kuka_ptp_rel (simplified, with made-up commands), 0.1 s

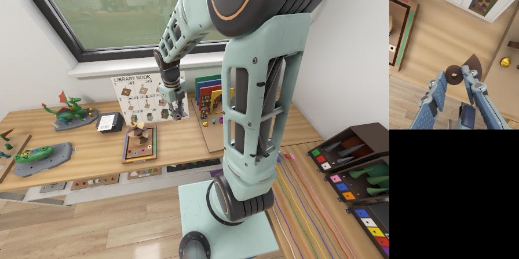R joints -6 17 15 113 -6 51 -14, 436 132 987, -1 -1 -100, 62 -78 1, 29. Torso joints 354. Base. Head -10 55. Camera -9 123 1479, 56 -10 -82, -17 -99 0

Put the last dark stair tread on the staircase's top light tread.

PTP_REL {A1 -2.51, A2 1.31, A3 1.07, A4 -2.86, A5 -1.00, A6 1.82, A7 1.02}
GRIP(20.4)
